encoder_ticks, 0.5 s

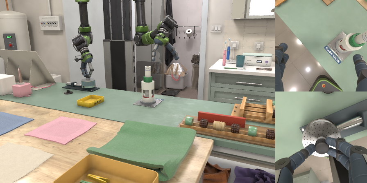R joints -14 -17 114 28 -69 134, 383 -95 104, -1 0 -100, -54 -84 1, 19, tips 0 -19 144, 12 17 146, -12 18 146. L joints 39 -2 117 45 -94 80, 486 433 239, 44 23 -87, 47 -88 0, 126, tips 0 75 145, 12 -74 147, -12 -74 147. Torso joints 812. Base. Camera 1931 543 465, -94 -18 -28, -18 98 -2
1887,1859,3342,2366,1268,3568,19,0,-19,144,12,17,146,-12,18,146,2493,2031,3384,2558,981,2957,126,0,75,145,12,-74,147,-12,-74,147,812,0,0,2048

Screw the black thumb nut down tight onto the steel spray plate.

1904,1878,3326,2426,1189,3428,24,0,-20,145,12,19,146,-12,19,146,2492,2032,3383,2557,981,2957,126,0,75,145,12,-74,147,-12,-74,147,812,0,0,2048
